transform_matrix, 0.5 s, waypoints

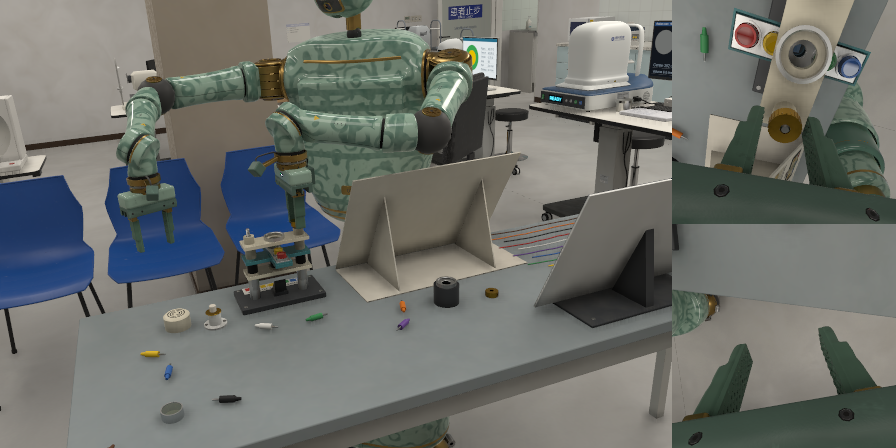R 543 -336 145, 1 1 -100, 86 -51 1, 60. L 447 -32 178, 0 0 -100, -74 -67 1, 35. Base. Camera 1560 471 603, -88 -33 -34, -32 94 -7
right matrix: 0.508 0.861 0.010 0.543 0.861 -0.508 0.007 -0.336 0.011 0.005 -1.000 0.145; gripper: 0.060
left matrix: 0.671 -0.741 -0.004 0.447 -0.741 -0.671 -0.005 -0.032 0.000 0.006 -1.000 0.178; gripper: 0.035
base: 0.000 0.000 0.000

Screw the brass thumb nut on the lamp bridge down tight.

left matrix: 0.927 0.376 -0.008 0.447 0.375 -0.927 -0.011 -0.033 -0.011 0.008 -1.000 0.178
